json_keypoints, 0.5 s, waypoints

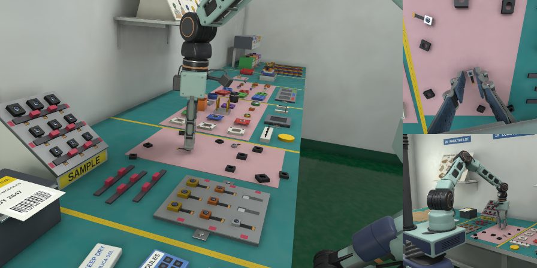R 586 -17 32, 1 0 -100, -28 96 0, 24. Base. Camera 330 708 330, 28 -90 -34, -94 -32 8
{"arm": {"points": [584.9, -16.7, 152.3, 592.0, -37.8, 32.3, 579.6, 4.8, 32.3]}, "base": [0.0, 0.0, 0.000]}

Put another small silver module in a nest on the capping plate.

{"arm": {"points": [584.5, -16.5, 144.7, 589.7, -30.5, 24.8, 581.4, -2.3, 24.7]}, "base": [-0.1, 0.0, 0.000]}
